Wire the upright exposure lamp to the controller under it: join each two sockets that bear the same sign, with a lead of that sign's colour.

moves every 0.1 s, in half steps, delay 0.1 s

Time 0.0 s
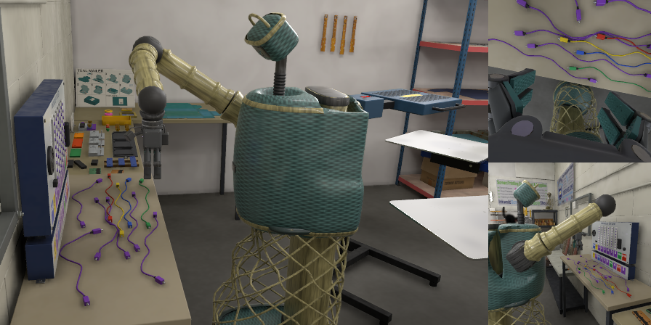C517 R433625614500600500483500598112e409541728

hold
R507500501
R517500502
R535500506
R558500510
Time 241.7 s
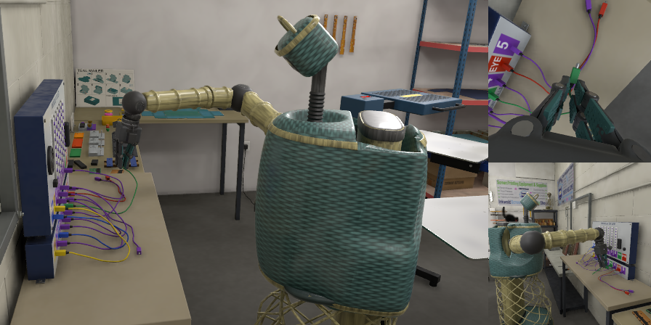C517 R392637679478597496574519565011e500585753

R476460454492432511500e485502492
R474462455491432509500e478502489
R470464457490432507500e470510486
R468474453489432506500
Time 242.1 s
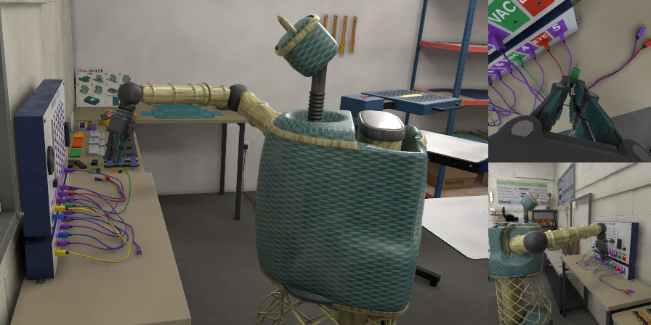C517 R387629670477596481538526589011e497586752

R465490455488432504500
R459502456488436504500e443524469
R451518463490450503500
R447530469494466501500
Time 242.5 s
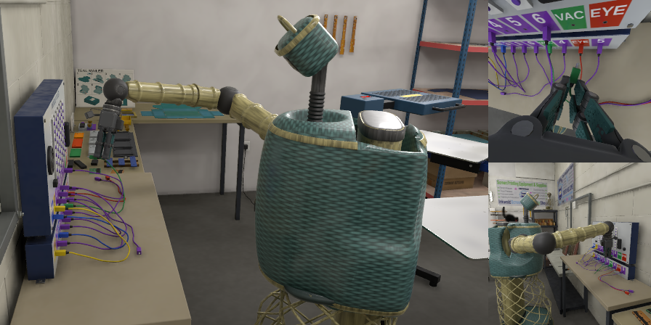C517 R378627660490592463486536592011e483590744

R459526479498484501500
R476518488
R489506497
R495502498
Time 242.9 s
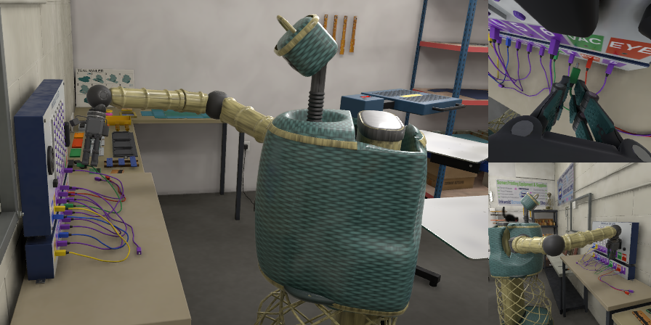C517 R371632656494592460476537590011e477592740

hold
hold
hold
hold
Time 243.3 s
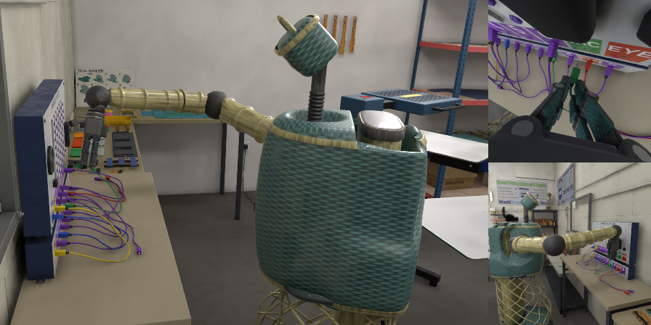C517 R370632656494592461476537590011e477592740

R500500500
hold
R500500500
hold
R500500500
hold
R502500499
R499500498500498500500
R488498499498496501500
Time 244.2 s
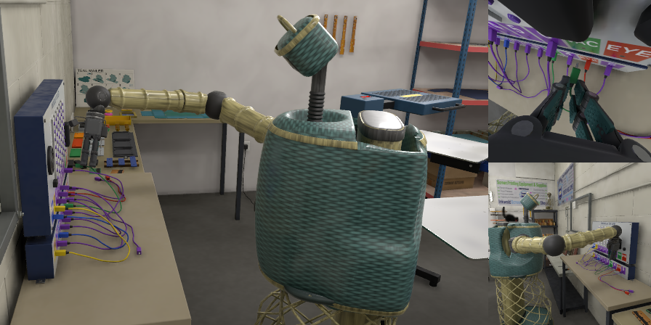C517 R370632656494592461477537590011e477592740

R478498498498494501500
R476500497
R478500493
R486498494e485508490
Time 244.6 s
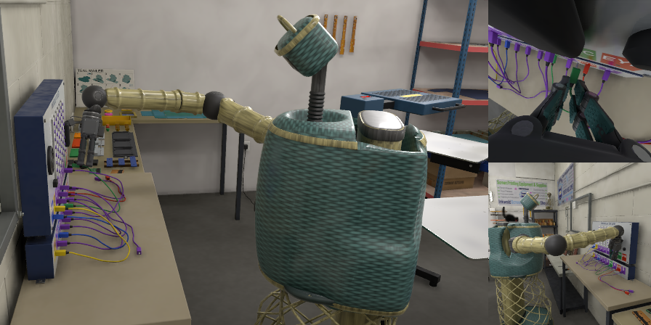C517 R366632656495591459474538589011e474592738

R489498497e489506492
R489498497
R491496496
R490494494501500502500
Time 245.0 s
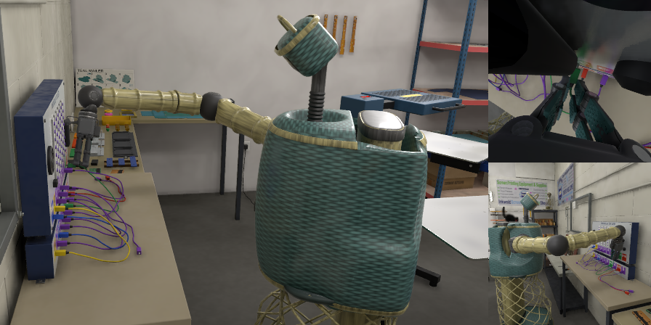C517 R364632655495591460474538589011e471592735

R487494493
R483494493
R483494493498502505500
hold
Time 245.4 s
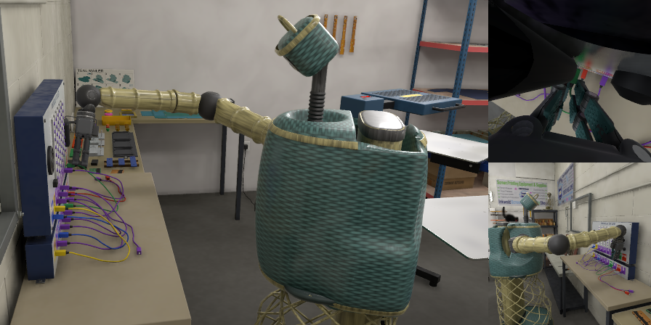C517 R363632655496592460473537589011e470592734

hold
hold
R499496498
R504498500
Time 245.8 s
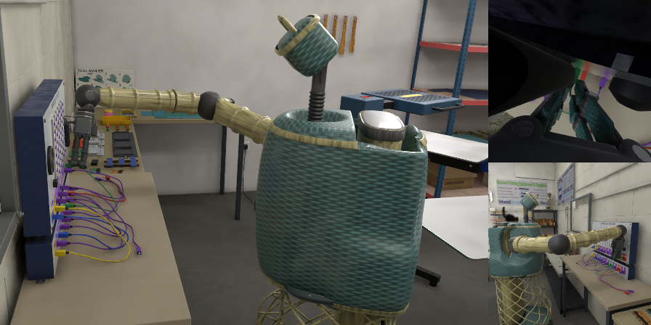C517 R362632655495592460474537589011e470592734

hold
hold
R504498498498498501512
hold
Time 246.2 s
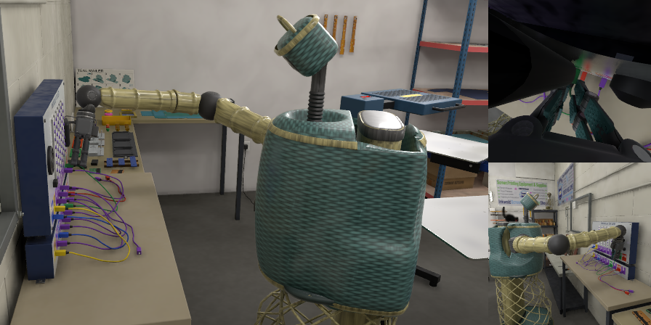C517 R362632655494591460473538589016e471592735

R502498499
hold
hold
hold
hold
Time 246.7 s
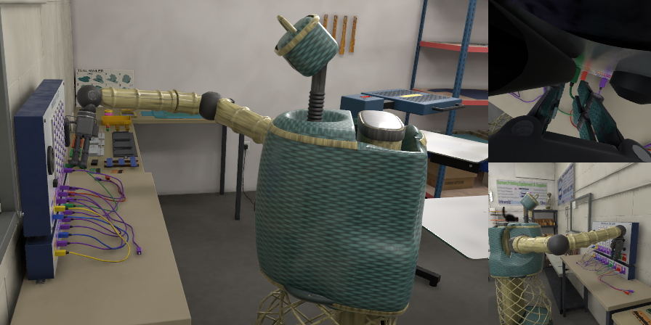C517 R362632655494591459473538589024e471592735

hold
hold
R501498497
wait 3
R510494502500500500495
R522484507500502500500
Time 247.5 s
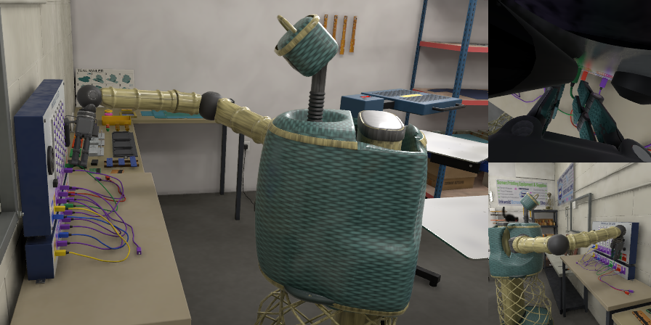C517 R363631655494591459473538589022e472592736

R540470520503504501500e535490527
R549462537504508500500e546488535
R535474570512522498500e550482535
R512496600519534497500e548480531
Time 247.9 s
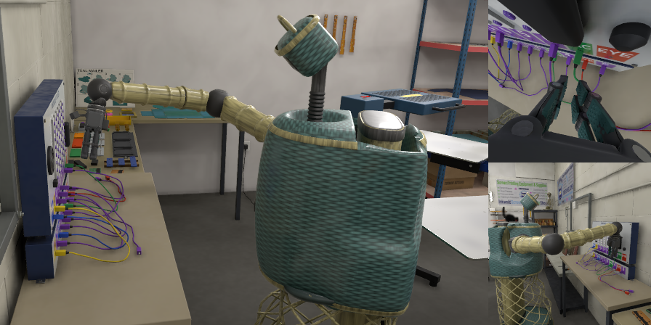C517 R371625664490593464481534592019e481589742

R497522610520540496500e541488526
R494542608520540494500e531498520
R493558601520538494500e522508516
R492568595519534492500e512510510
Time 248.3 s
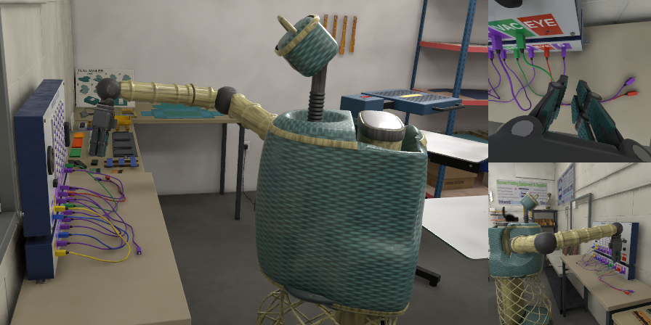C517 R370633686486597481509521597019e488588747

R491574593518534491500e506514506
R490574592518534491500
R491572589516534492500
R490570584515532490500
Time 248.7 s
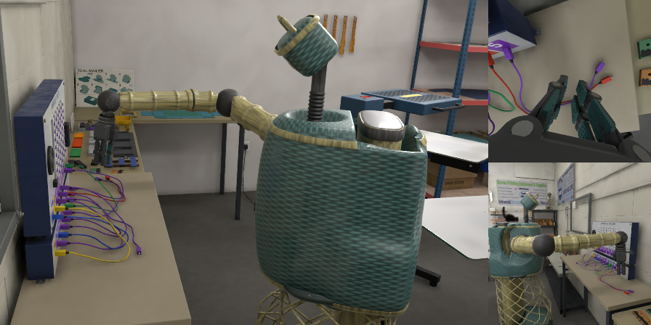C517 R368649706489599495534508594019e489591748

R491560568511526492500e488516495
R493550547508518494500e488518495
R496536527505512497500e492516498
R498522510
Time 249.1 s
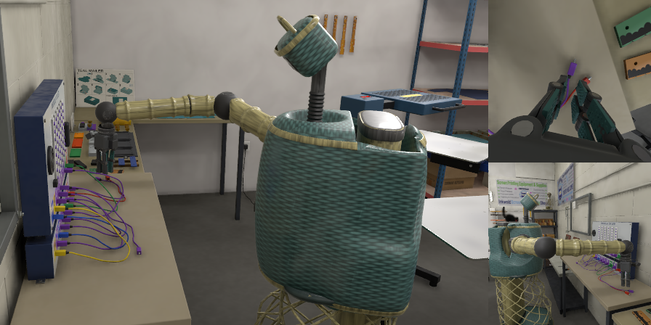C517 R367660718495600502548501588019e487594747

R500512500
R499506498
hold
hold
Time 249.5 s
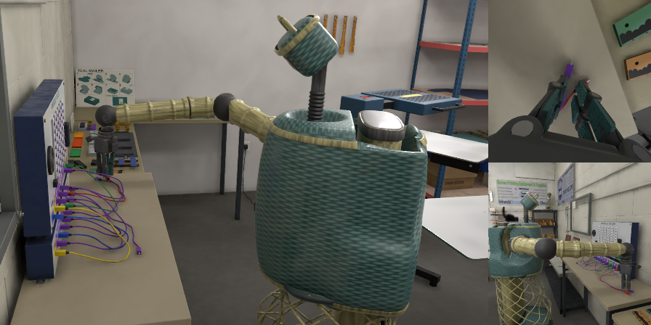C517 R367662718494600503548500587019e486595747

R502498499
hold
R499500498
R496504493
R493510488
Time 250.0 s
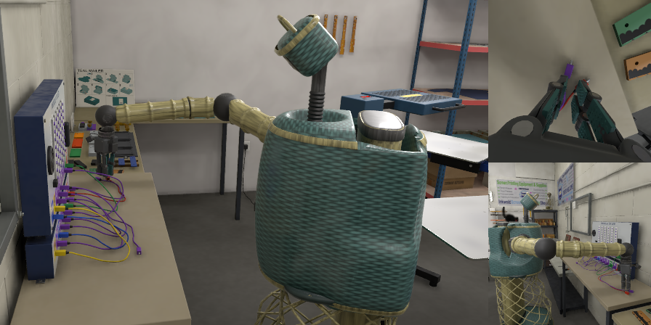C517 R367662718494600503548500587019e486595747

R491516487
R493520490
R497518495
R499512498
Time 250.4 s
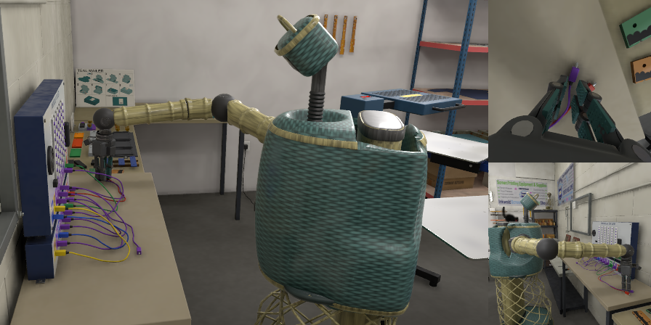C517 R365665716494600503548500587019e484596746

R502504499
hold
hold
hold
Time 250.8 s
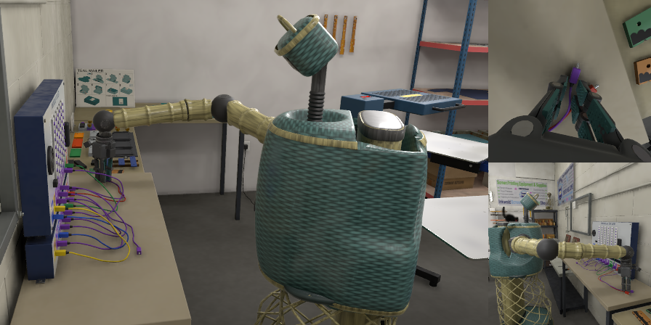C517 R365667716494600503548500587019e484596746

R499500498502500499481
hold
hold
hold
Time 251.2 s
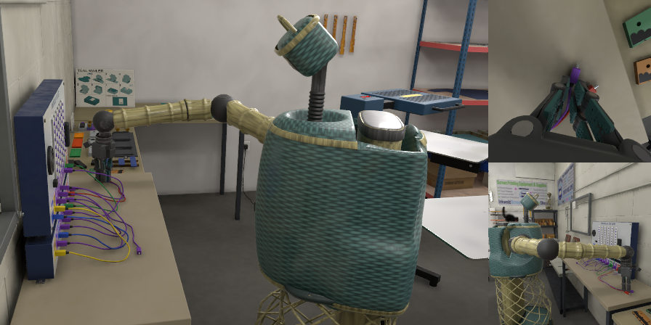C517 R365667716495600503548500587012e484596745

hold
hold
R502486499
R503468496500498500500e503492501
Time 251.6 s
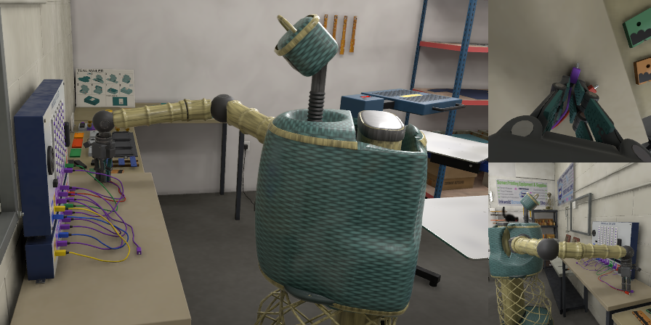C517 R365666716495600503548500588011e484596746

R506442481498494501500e505484502
R509426461497490504500e508476502
R515418438497486504500e510470502
R520422419496480505500e507474501
